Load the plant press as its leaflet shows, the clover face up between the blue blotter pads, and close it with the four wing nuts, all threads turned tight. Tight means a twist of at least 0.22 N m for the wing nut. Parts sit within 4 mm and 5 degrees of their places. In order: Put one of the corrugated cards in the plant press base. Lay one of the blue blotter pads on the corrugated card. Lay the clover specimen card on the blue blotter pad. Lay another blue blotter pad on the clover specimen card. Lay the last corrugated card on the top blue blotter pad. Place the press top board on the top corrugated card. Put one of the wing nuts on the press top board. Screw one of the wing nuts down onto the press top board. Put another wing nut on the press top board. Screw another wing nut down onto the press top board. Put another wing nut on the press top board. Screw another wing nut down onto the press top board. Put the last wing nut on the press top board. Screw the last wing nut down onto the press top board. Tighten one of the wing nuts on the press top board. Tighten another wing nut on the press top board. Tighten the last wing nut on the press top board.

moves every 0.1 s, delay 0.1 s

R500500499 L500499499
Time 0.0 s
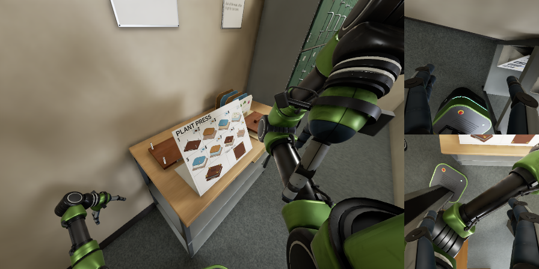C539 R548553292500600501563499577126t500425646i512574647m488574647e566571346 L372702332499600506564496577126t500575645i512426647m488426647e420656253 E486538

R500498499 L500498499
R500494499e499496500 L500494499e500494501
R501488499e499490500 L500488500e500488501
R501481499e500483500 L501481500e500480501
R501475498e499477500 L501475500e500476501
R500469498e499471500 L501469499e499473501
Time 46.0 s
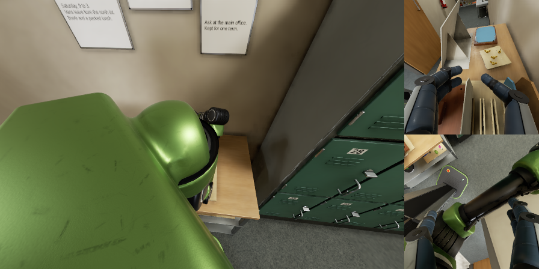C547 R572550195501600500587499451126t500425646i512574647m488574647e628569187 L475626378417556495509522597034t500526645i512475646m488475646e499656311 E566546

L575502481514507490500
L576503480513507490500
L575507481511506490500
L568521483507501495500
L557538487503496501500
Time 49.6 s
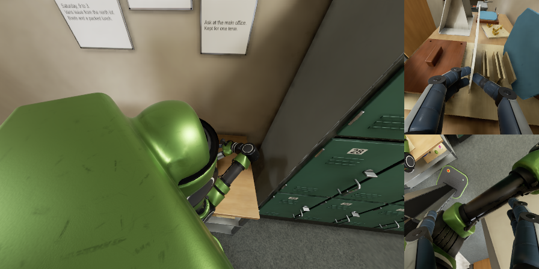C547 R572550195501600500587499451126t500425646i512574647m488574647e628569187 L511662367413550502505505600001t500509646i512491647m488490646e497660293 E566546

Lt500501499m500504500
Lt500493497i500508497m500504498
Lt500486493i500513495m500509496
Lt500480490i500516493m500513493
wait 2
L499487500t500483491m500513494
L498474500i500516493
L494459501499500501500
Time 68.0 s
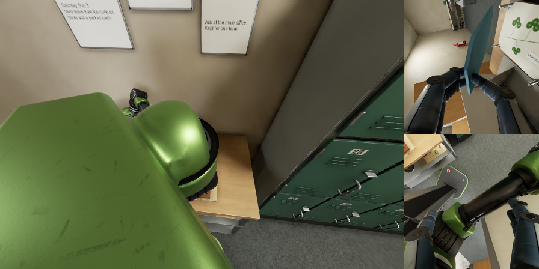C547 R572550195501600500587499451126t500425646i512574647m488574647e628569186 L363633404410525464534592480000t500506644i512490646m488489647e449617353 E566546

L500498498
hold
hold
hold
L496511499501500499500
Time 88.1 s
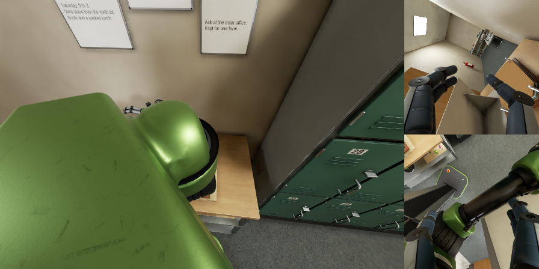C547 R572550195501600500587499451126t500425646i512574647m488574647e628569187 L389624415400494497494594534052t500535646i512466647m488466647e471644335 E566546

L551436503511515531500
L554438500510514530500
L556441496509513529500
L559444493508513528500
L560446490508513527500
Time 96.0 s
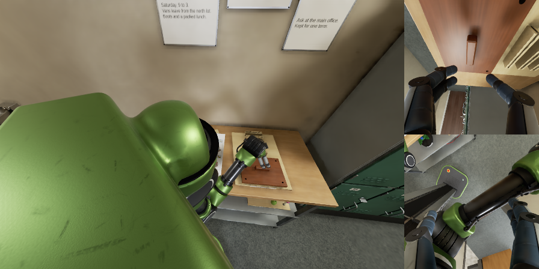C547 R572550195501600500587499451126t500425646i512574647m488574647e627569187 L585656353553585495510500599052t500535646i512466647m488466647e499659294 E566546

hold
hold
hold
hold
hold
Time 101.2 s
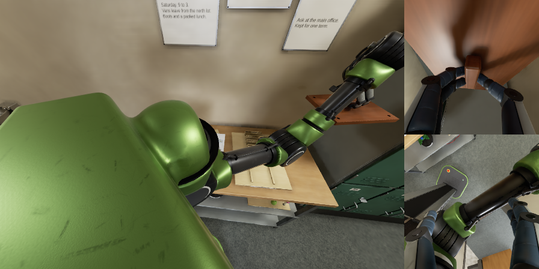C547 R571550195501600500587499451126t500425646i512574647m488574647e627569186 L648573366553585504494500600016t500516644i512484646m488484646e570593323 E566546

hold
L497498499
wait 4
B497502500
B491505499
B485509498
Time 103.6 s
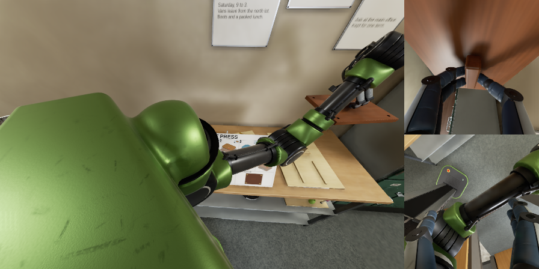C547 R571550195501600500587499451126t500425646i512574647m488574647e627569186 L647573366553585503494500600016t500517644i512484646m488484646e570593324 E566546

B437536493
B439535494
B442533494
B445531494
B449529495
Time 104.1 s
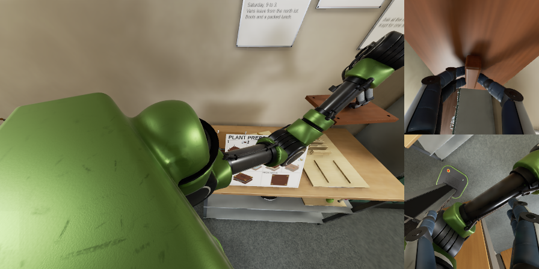C547 R571550195501600500587499451126t500425646i512574647m488574647e628569186 L648573366553585503494500600016t500517644i512484646m488484646e570593324 E566546

B453527495
B458524495
B464521496
B469517497
B475514497
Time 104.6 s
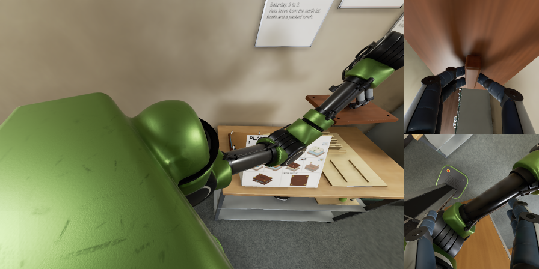C547 R572550195501600500587499451126t500425646i512574647m488574647e628569186 L648573366553585503494500600016t500517644i512484646m488484646e570593324 E566546

B481511498
B488507499
B493503500
B496504497
B495511491
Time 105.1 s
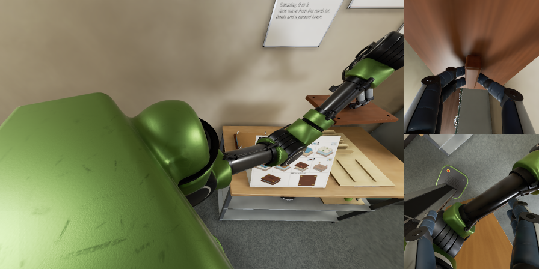C547 R572550195501600500587499451126t500425646i512574647m488574647e628569186 L648573366553585503494500600016t500517644i512484646m488484646e570593323 E566546

B490520484
B484530477
B480539470
B476547463
B474553458
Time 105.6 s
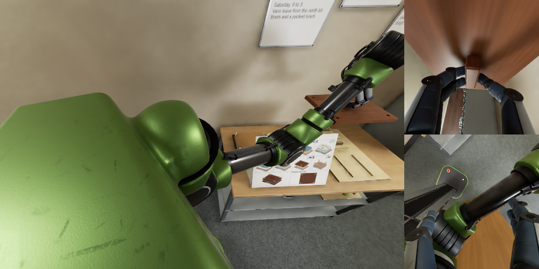C547 R570550195501600500587499451126t500425646i512574647m488574647e626568187 L647573367553585503494500600016t500517644i512484646m488484646e568593325 E566546

B472558455
B471561452
B470562451
B470562451
B470560453
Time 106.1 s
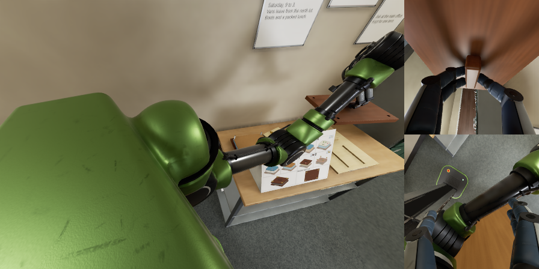C547 R571550195501600500587499451126t500425646i512574647m488574647e627569186 L647573366553585503494500600016t500517644i512484646m488484646e569593324 E566546

B472556456
B475551461
B478544466
Lt500473488i500524488m500527486 B482535472
B487526479
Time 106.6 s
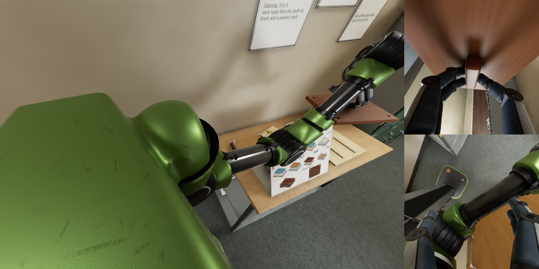C547 R572550195501600500587499451126t500425646i512574647m488574647e628569186 L648573366553585503494500600016t500517644i512484646m488484646e571593323 E566546

B492517486
B496508493
B499507497
B499516495
B499529489
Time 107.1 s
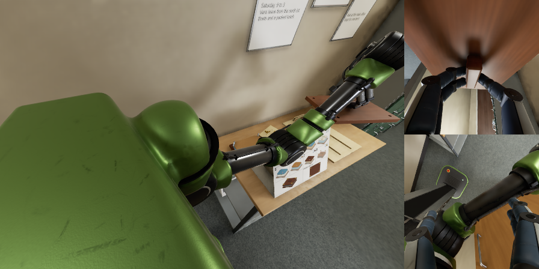C547 R571550195501600500587499451126t500425646i512574647m488574647e627569186 L648573366553585503494500600016t500517645i512484646m488485646e570593324 E566546

B499541484
B499552482
B499559479
B499564477
B499566476
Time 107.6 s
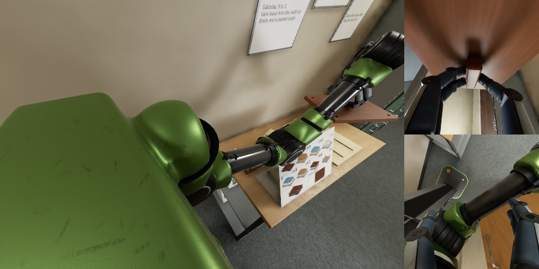C547 R571550195501600500587499451126t500425646i512574647m488574647e627568188 L647573367553585503494500600016t500517645i512484646m488485646e569593324 E566546

B499565476
B499562476
B499558478
B499551481
B499541485
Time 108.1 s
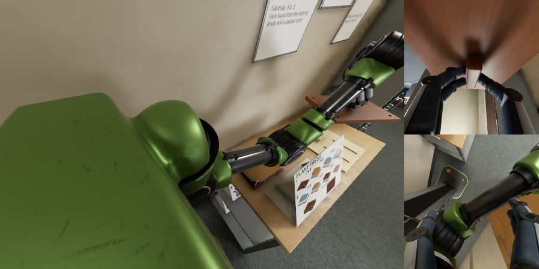C547 R571550194501600500587499451126t500425646i512574647m488574647e627569186 L648573366553585503494500600016t500517645i512484646m488485646e570593323 E566546

B499529489
B499517494
L501496494501500500500
hold
L499497497
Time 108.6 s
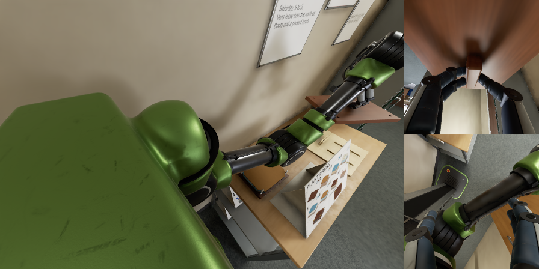C547 R571550194501600500587499451126t500425646i512574647m488574647e628569184 L648573366553585503494500600016t500517645i512484646m488485646e570593322 E566546

hold
hold
hold
hold
hold
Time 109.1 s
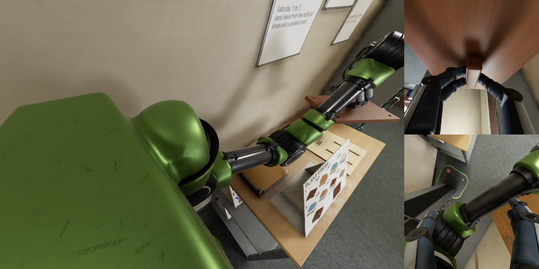C547 R571550195501600500587499451126t500425646i512574647m488574647e627569186 L647573366553585503494500600016t500517645i512484646m488485646e570593323 E566546

hold
L491507501500498500500
L482518505500496500500t500472486i500523489
L469533509500493500500
L461543511501491500500
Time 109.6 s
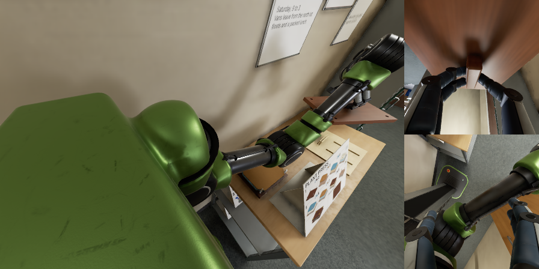C547 R571550195501600500587499451126t500425646i512574647m488574647e627569186 L645576367553585504492500600016t500517645i512484646m488485646e568596324 E566546

L456551510501490500500
L455553507501490500500
L455555502500490500500
L456555496500489501500
L457555489500489501500
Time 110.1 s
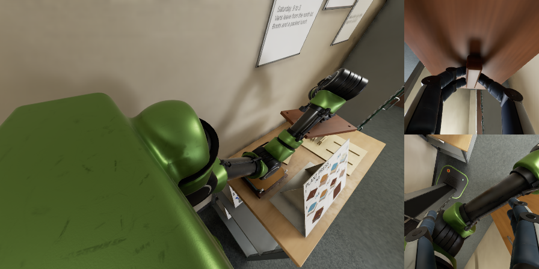C547 R571550195501600500587499451126t500425646i512574647m488574647e627569186 L629596371552584512479499598016t500517645i512484646m488485646e557618322 E566546

L458555483501489501500
L459555479501490501500
L460555477501490501500
L460554476500490500500
L460554476500490500500
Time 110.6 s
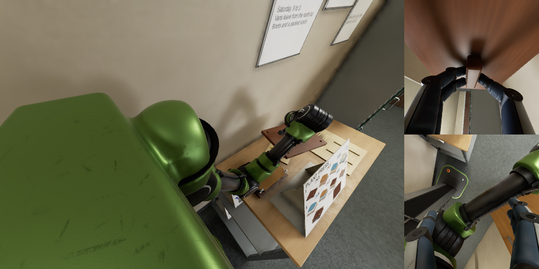C547 R571550195501600500587499451126t500425646i512574647m488574647e627569186 L612620365549584521464498593016t500517645i512484646m488485646e541640311 E566546

L460554476500490500500
L461554476500490501500
L464553474500491501500
L468550473500492501500
L474543474500494500500
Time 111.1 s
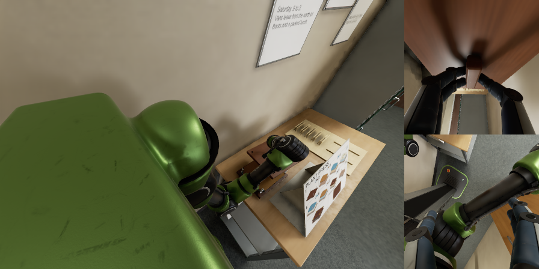C547 R571550195501600500587499451126t500425646i512574647m488574647e628569186 L596644355546584528451497587016t500517645i512484646m488485646e519654298 E566546

L481535478500496500500
L489522485500498500500
hold
hold
L498499499
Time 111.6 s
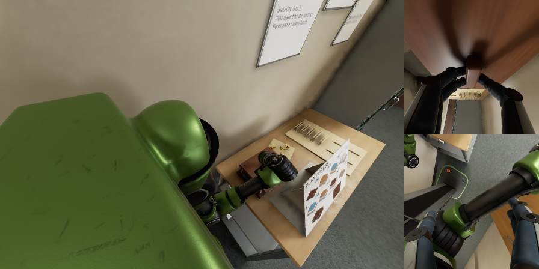C547 R572550195501600500587499451126t500425646i512574647m488574647e628569187 L589658347544584531445497584016t500517645i512484646m488485646e506659291 E566546

hold
hold
L498504501
L497510501
L497514501
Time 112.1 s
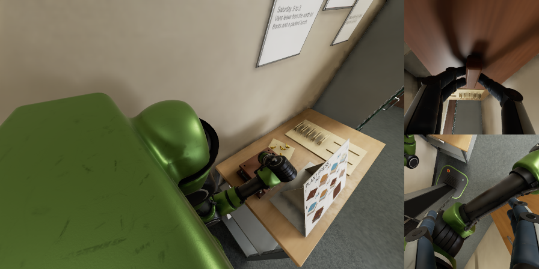C547 R571550195501600500587499451126t500425646i512574647m488574647e628569187 L588659347544584531446497584016t500517645i512484646m488485646e505659291 E566546

L498513500
L499512500
L499513500
L498513500
L498512500
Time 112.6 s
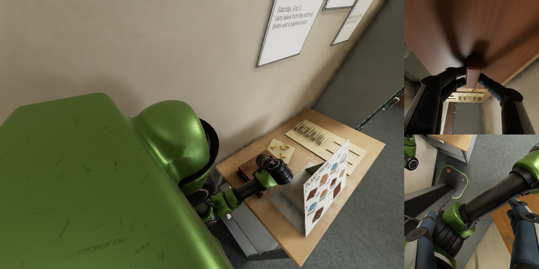C547 R572550195501600500587499451126t500425646i512574647m488574647e628569187 L588666347543584531445497584016t500517645i512484646m488485646e502659290 E566546

hold
L499503499
hold
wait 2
L496499503
L494499506
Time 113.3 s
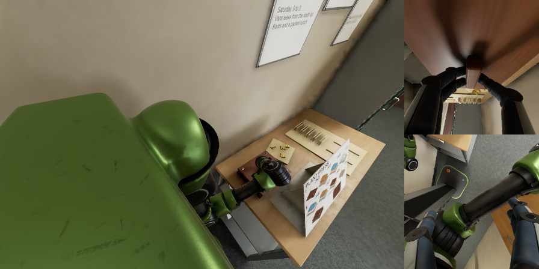C547 R572550195501600500587499451126t500425646i512574647m488574647e628569187 L588668347544584531445497584016t500517645i512484646m488485646e500660289 E566546

L492499509
L490498512
L489498513
L490498512
L493498509
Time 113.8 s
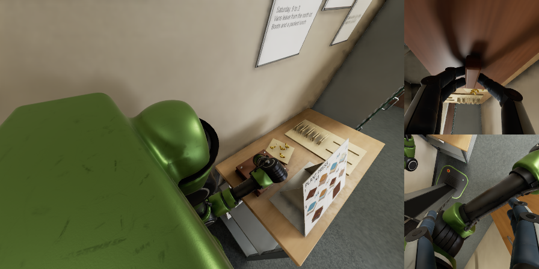C547 R571550195501600500587499451126t500425646i512574647m488574647e627569187 L586668351544585531446497584016t500516645i512484646m488484646e499660290 E566546

L495498506
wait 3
L498499501t500479491i500518493m500521491
L498498500t500493497i500507498m500508497
Lt500501500i500499500m500499500
L499495500500500500500t500502500i500498500m500498500
L499485500t500503500i500497500m500497500
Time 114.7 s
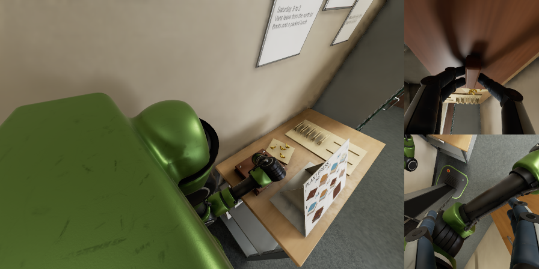C547 R572550195501600500587499451126t500425646i512574647m488574647e628569187 L585668351544585531446497584018t500518645i512483646m488483646e499660290 E566546

L501473501500502501500t500504500i500497500m500497500
L511466507500508504500t500512500i500488500m500488500
L523464515500516508500t500512500m500488500
L536470523499524512500
L543478528499529515500
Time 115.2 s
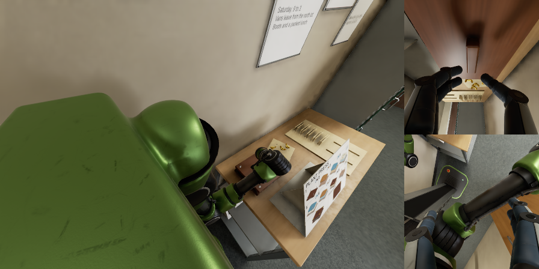C547 R572550195501600500587499451126t500425646i512574647m488574647e628569187 L589658353542586527452495588038t500528645i512473647m488473647e507658294 E566546

L546486529499532516500t500502500
L546493529499533516500
L545502528499533516500
L544512527499533515500
L543522526499533515500
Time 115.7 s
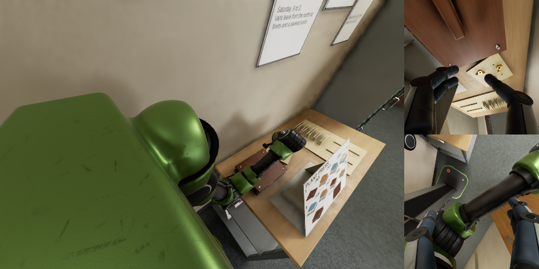C547 R571550195501600500587499451126t500425646i512574647m488574647e628569187 L607653364529595509497492600047t500532645i512469646m488469647e528649307 E566546

L542528525499533515500
L540532524500532515500
L538532522500531514500
L532528519500526512500
L525522514499521509500
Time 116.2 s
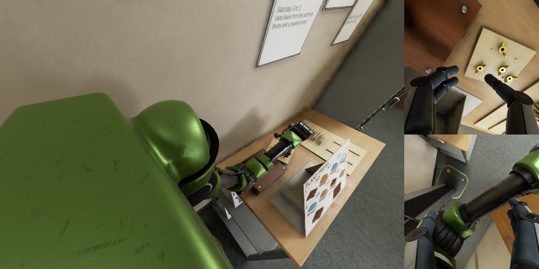C547 R571550195501600500587499451126t500425646i512574647m488574647e627569186 L624664375507600498545498589047t500532645i512469646m488468647e542636318 E566546

L514514508500513505500
L506507503500506502500
hold
hold
hold
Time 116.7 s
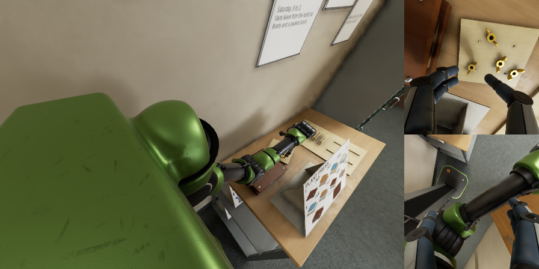C547 R571550195501600500587499451126t500425646i512574647m488574647e627569186 L631670379497600497561504579047t500532645i512469646m488468647e548628322 E566546

hold
hold
hold
L500499500
hold
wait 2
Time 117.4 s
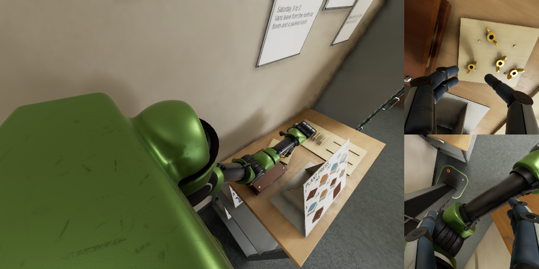C547 R571550195501600500587499451126t500425646i512574647m488574647e627569186 L631670379498600497561504579047t500532645i512469646m488468647e549628322 E566546

L499509500500499500500t500496500i500504500m500504500
L499518500500498500500t500495500i500505500m500505500
L499525500500498500500t500495500
L499525500500498500500t500495500i500505500m500505500
L499522500t500495500i500505500m500505500
L498519500t500495500i500505500m500505500
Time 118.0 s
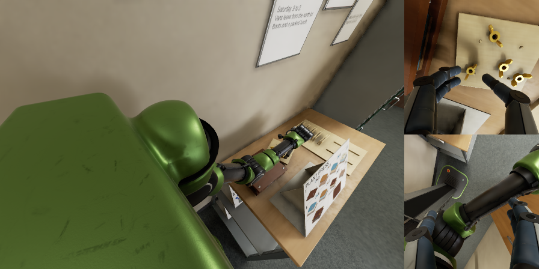C547 R571550195501600500587499451126t500425646i512574647m488574647e627569186 L631677379498600497559504581037t500527645i512474646m488473647e548629322 E566546

L498512499t500495500i500505500m500505500
Lt500495500i500505500m500505500
L498503499t500496500i500505500m500505500
Lt500495500i500505500m500505500
Lt500495500i500505500m500505500
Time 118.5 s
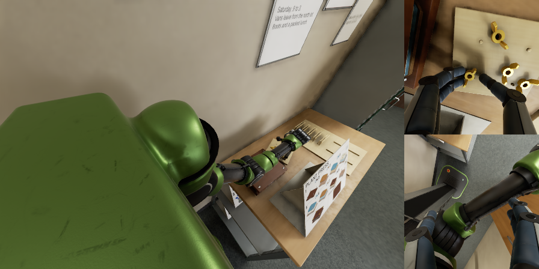C547 R571550195501600500587499451126t500425646i512574647m488574647e628569187 L632682379498600498558503581025t500522646i512481646m488480647e548629322 E566546

Lt500495500i500505500m500505500
Lt500494500i500505500m500505500
Li500502500m500501500
Lt500493499i500499500
Lt500492499i500499500
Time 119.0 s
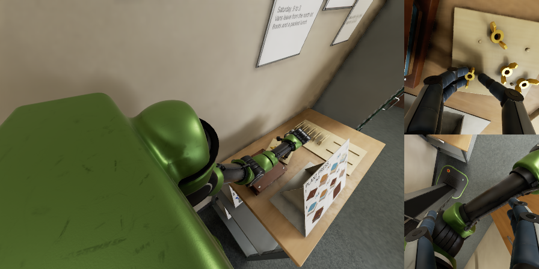C547 R571550195501600500587499451126t500425646i512574647m488574647e628569187 L632681380499600498558502581017t500520646i512486647m488485647e548629322 E566546

hold
Lt500493499m500500499
Lt500493499
Lt500493499
Lt500493499
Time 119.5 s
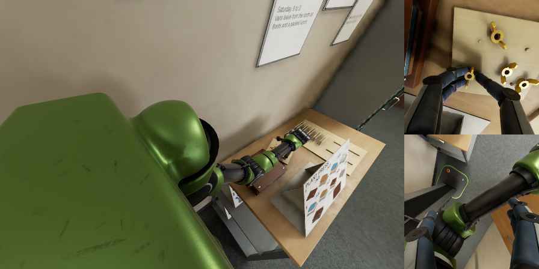C547 R571550195501600500587499451126t500425646i512574647m488574647e628569187 L632681380499600498558502581014t500515646i512485647m488484647e548629321 E566546

Lt500493499
Lt500493499
Lt500495497i500504498m500503499
Lt500491496i500508497m500507498
Lt500488494i500511496m500510497
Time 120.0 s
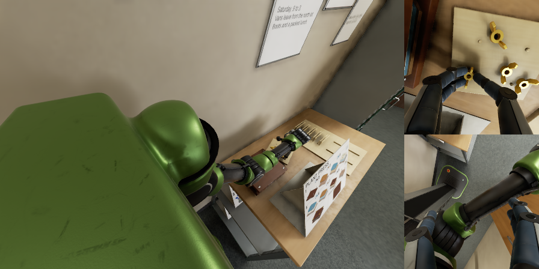C547 R571550195501600500587499451126t500425646i512574647m488574647e628569186 L632682380498600498558503581010t500511646i512485647m488484646e548629321 E566546

hold
Li500509497m500508497
hold
hold
L498491498t500490496i500507498m500507498
L496479496t500491496m500506498
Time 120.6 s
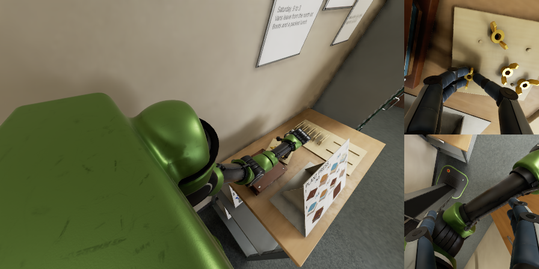C547 R571550195501600500587499451126t500425646i512574647m488574647e628569186 L632682379498600498558503581008t500510645i512487646m488485646e548629321 E566546

L489461489499498500500t500493497i500505498m500505498
L480451480499497500500t500495498i500504498m500504498
L466455466499495500500
L456465456499494501500t500494498i500505498m500505498
L449479448499494501500i500506498m500506498
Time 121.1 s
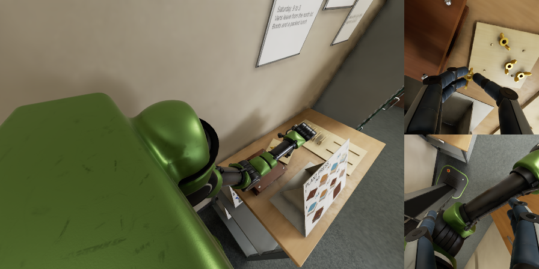C547 R571550195501600500587499451126t500425646i512574647m488574647e627569186 L624666372499600497555503583009t500510645i512486646m488484646e545634318 E566546

L446489444499494501500
L445496443499494502500
L444499442498494502500t500493497
L444500442498494502500
L444500442498494502500
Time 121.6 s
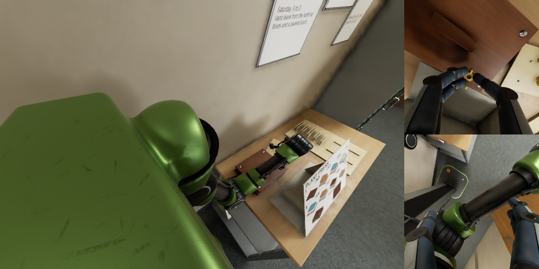C547 R571550195501600500587499451126t500425646i512574647m488574647e628569187 L602663349498600496548504588008t500510645i512486646m488485646e529649305 E566546

L445500444498494501500
L447500447498495501500
L455500455499496501500
L465500465499497501500
L479500479
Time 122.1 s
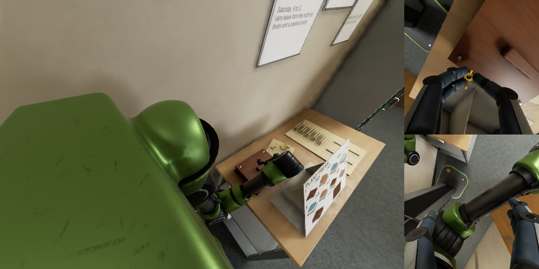C547 R572550195501600500587499451126t500425646i512574647m488574647e628569187 L582663327498600495541506591008t500510645i512486646m488485646e511657293 E566546

L489500490
L496500497499499501500t500496499i500504499m500504499
hold
hold
L499499500
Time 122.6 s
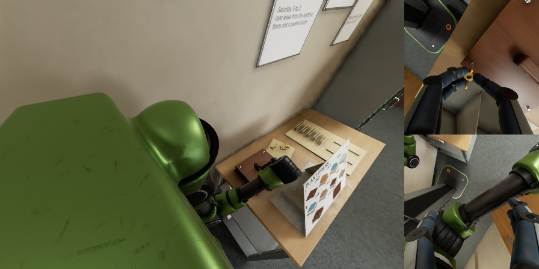C547 R572550195501600500587499451126t500425646i512574647m488574647e628569187 L578663323497600494539507592009t500511646i512486646m488485646e506658291 E566546

L497500501501500501500
L494503503502500501500
L491506504503500501500
L491508504503500501500
L493508504
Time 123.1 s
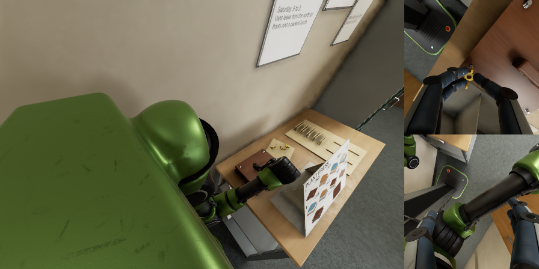C547 R572550195501600500587499451126t500425646i512574647m488574647e628569187 L576664324496600496539505592009t500511646i512486646m488485646e505659290 E566546

L496507502
L497506501
L498506500
L499505500
L499505500
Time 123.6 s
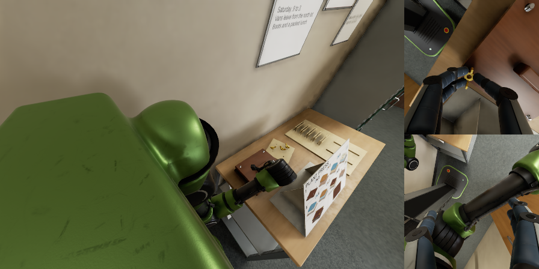C547 R572550195501600500587499451126t500425646i512574647m488574647e628569187 L575667325496600497539504592009t500511646i512486646m488485646e502659289 E566546

L499504500
L499503500
hold
hold
L499499499498500499500t500496498i500502499m500503499
L499498498496500497500t500499500i500501500m500501500
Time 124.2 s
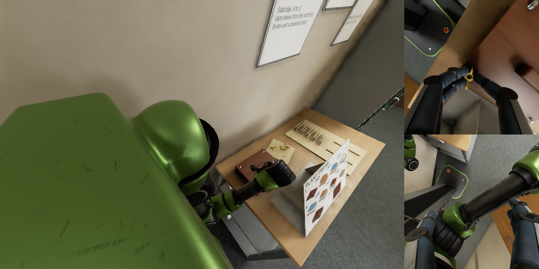C547 R572550195501600500587499451126t500425646i512574647m488574647e628569187 L575668325496600497539504592009t500511646i512487646m488485646e501659289 E566546

L498496497496500495500t500501500i500499500m500499500
L498495497497500494500t500502500i500497500m500497500
L499495496498500494500t500502499i500496500m500496500
L500495496499500495500t500503499i500495500m500495500
L502497494499500495500t500514499i500488500m500488500
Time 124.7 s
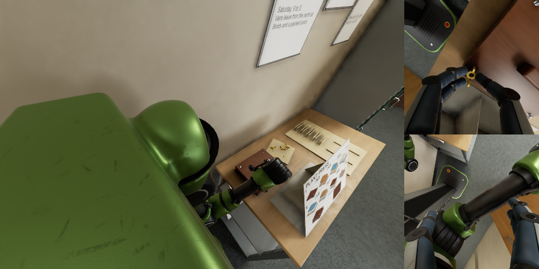C547 R572550195501600500587499451126t500425646i512574647m488574647e628569187 L575667323502600493540506592016t500515646i512484646m488482646e500660289 E566546

L503498492499500496500t500519498i500488500m500487500
L504499487t500513499m500491500
L504499482t500505500m500497500
L501499478
L497500478
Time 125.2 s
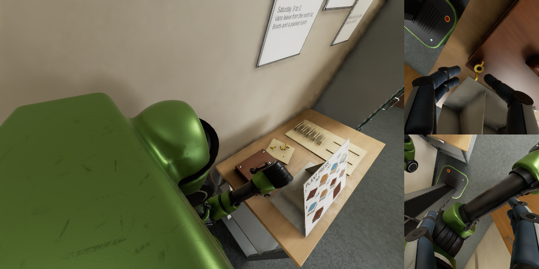C547 R572550195501600500587499451126t500425646i512574647m488574647e628569187 L577666319507599492540505592043t500531645i512472646m488471646e498660288 E566546

L491499481
L486499484t500499500
L481499490t500497500
L478500495
L478500503t500496499
